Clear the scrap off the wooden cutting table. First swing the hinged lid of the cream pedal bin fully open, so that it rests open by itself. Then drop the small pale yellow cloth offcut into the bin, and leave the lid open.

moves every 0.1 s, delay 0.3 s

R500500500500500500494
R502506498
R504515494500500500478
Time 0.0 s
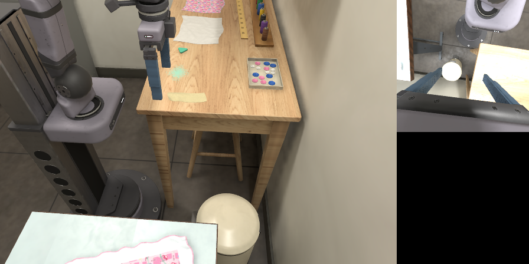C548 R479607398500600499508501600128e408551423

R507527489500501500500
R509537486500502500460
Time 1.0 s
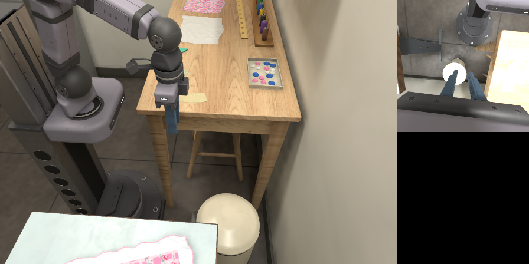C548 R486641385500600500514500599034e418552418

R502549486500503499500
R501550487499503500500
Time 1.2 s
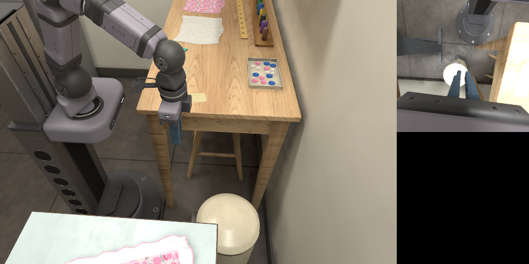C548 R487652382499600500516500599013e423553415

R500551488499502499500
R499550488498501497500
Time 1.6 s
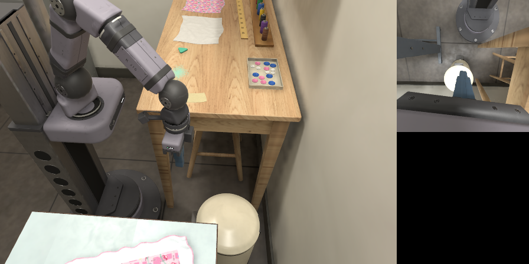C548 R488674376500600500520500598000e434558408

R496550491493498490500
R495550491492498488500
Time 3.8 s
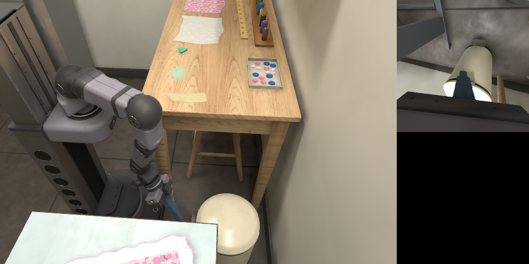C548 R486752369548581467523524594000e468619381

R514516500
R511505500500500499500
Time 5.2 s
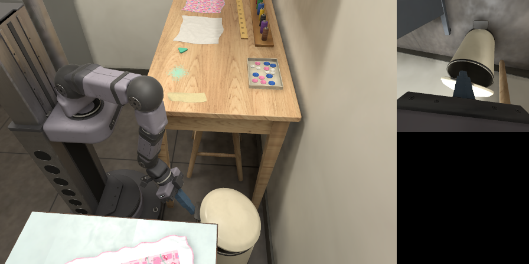C548 R500736369555577468525522594000e469608387

R531461498501499499500
R534464498502499499500
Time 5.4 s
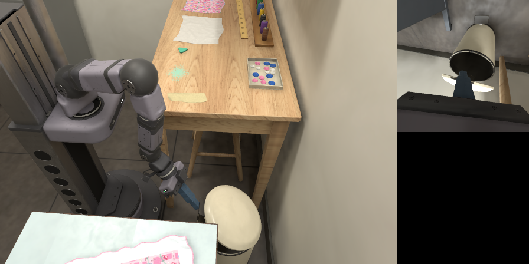C548 R504726369556577469524521595000e467598390

R537466497502499499500
R540469497501498499500
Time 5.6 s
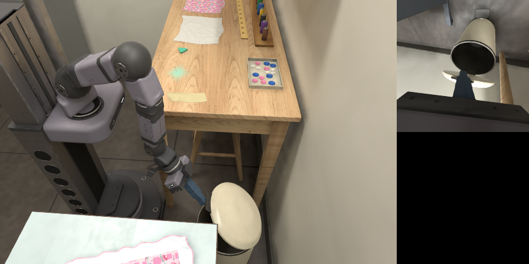C548 R510717368556577470523520595000e464588393

R542473498501499499500
R544477498502499498500
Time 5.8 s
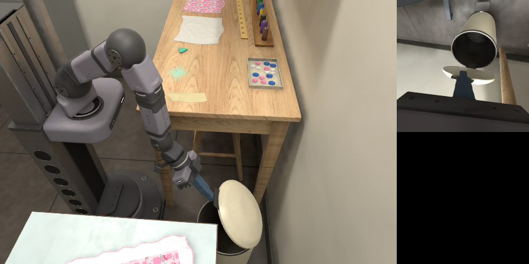C548 R517709368557577471523519596000e461582396

R546480498
R546484497501499499500
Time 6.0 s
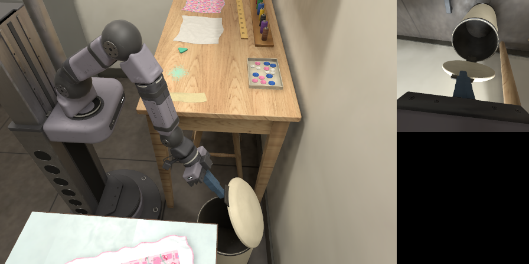C548 R526702367558577472522518596000e459578399

R547488497502498499500
R542493497
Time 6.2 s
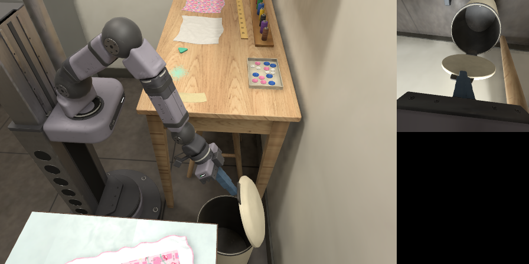C548 R536698366559577474521517596000e459577400

R537496498
R531498500501499499500
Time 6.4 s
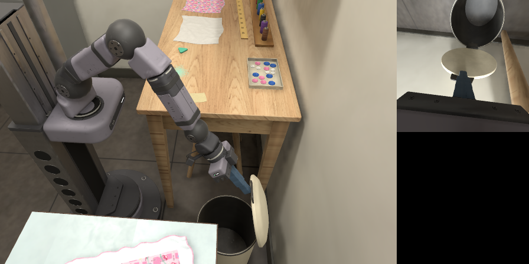C548 R546694365559577475521516597000e460579401

R525499499
R519500499
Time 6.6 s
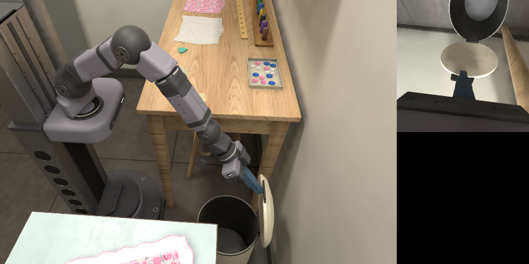C548 R555693364559577476520515597000e463582401

R515501500
R509501500
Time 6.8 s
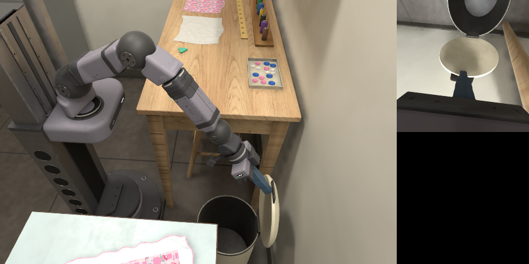C548 R561692364560577477519514597000e466586401

R505500500
hold
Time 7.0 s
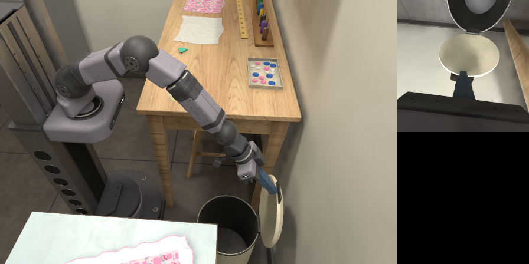C548 R565693364560577477519514597000e467589401

hold
hold
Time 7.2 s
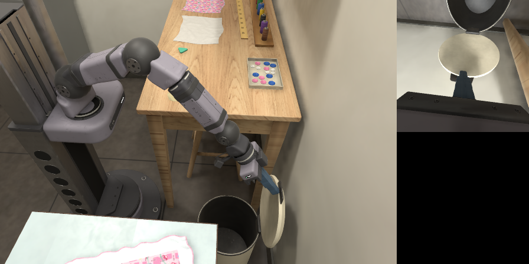C548 R566693364560577477519514597000e468590401

R494491501500500500500
R485482502501500502500
R477471505501499505500
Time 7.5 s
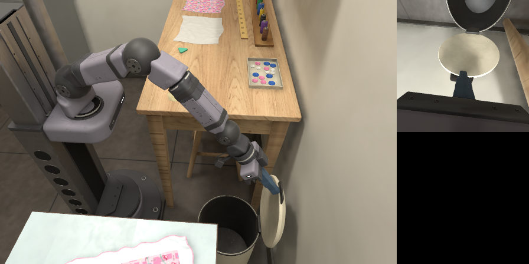C548 R566693364560577477519514597000e468590401

R470466509501498508500
R466460512499494510500
